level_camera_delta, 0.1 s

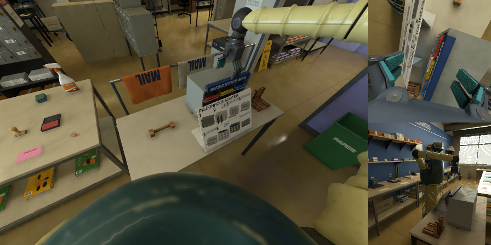R 240 375 658, 0 100 1, -48 -1 88, 112. Base. Head 8 51. Camera 768, 0 78 62, 100 0 0

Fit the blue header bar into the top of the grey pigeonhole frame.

R500497494499500500501 B500500500 E501500
